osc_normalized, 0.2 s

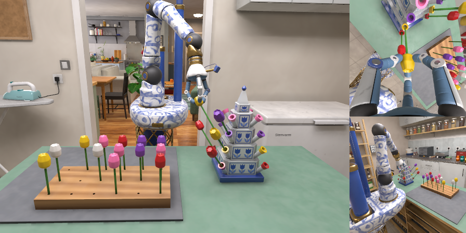R 392 219 259, 36 8 -93, 50 -86 12, 27, tips 0 -21 146, 17 10 146, -20 12 146. Base. Camera 1293 88 452, -96 3 -28, 3 100 1

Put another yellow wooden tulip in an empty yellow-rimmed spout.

[0.000, 0.000, 0.000, 0.000, 0.000, 0.000, 0.84, 0.000, 0.000, 0.000, -0.004, 0.008, 0.002, 0.000, 0.000, 0.000, 0.000, 0.000, 0.000]
